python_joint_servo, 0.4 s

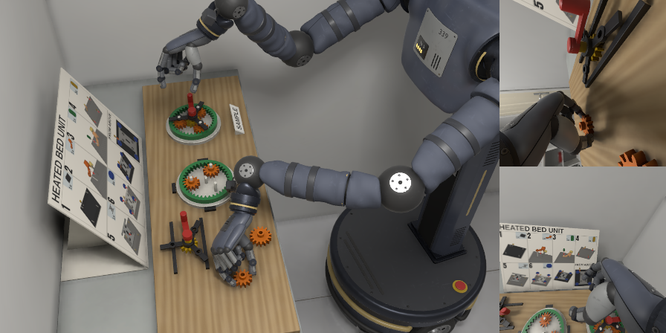R joints 58 3 -16 86 5 -98 58, 701 -125 261, 26 39 -89, 83 -55 0, 38, tips 15 10 124, 15 82 126, 6 44 74, -10 40 66, -21 39 59. L joints 64 17 -72 58 10 -90 39, 688 266 32, -16 66 -73, -98 -22 1, 20, tips 15 -22 124, 15 -70 125, 6 -44 65, -10 -42 57, -22 -41 52. Torso joints 681. Camera 886 908 1096, -22 -64 -73, -94 34 -1
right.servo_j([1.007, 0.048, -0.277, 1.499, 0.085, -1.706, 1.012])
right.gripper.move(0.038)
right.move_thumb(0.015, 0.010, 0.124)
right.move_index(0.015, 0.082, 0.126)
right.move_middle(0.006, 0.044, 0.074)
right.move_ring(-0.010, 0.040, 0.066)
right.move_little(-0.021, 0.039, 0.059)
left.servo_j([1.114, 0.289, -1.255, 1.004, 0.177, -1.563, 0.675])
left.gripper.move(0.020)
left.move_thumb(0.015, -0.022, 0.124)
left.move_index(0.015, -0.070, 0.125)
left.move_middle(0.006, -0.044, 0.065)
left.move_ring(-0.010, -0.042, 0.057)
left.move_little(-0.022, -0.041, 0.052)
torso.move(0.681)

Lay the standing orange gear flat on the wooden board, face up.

right.gripper.move(0.037)
right.move_thumb(0.015, 0.011, 0.124)
left.gripper.move(0.023)
left.move_thumb(0.015, -0.019, 0.124)
left.move_index(0.015, -0.073, 0.125)
left.move_little(-0.021, -0.041, 0.053)
